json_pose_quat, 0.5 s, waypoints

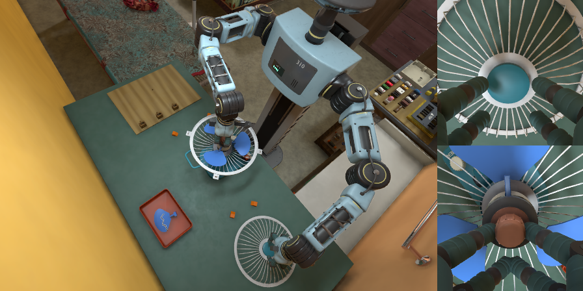R 471 47 245, 0 0 -100, 63 77 1, 19, tips 18 -17 130, 19 18 131, -19 5 130, -19 -4 130. L 533 493 103, 0 0 -100, 72 70 0, 38, tips 19 27 131, 19 -27 131, -19 -27 131, -19 27 131. Base. Camera 776 299 971, -34 -28 -89, -79 60 11
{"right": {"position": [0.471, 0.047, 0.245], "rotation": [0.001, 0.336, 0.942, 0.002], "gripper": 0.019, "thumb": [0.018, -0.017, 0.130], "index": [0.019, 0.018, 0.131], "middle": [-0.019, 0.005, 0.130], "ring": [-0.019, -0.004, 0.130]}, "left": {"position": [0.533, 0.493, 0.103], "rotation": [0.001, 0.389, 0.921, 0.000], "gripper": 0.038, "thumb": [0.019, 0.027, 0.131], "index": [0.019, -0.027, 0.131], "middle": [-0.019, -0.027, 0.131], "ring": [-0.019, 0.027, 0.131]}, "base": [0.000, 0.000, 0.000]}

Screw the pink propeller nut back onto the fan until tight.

{"right": {"position": [0.449, 0.042, 0.245], "rotation": [0.000, 0.839, 0.545, 0.000], "gripper": 0.004, "thumb": [0.018, 0.014, 0.111], "index": [0.019, -0.027, 0.097], "middle": [-0.019, -0.034, 0.094], "ring": [-0.019, 0.035, 0.093]}, "left": {"thumb": [0.019, 0.028, 0.132], "index": [0.019, -0.028, 0.132], "middle": [-0.019, -0.028, 0.131], "ring": [-0.019, 0.028, 0.131]}}
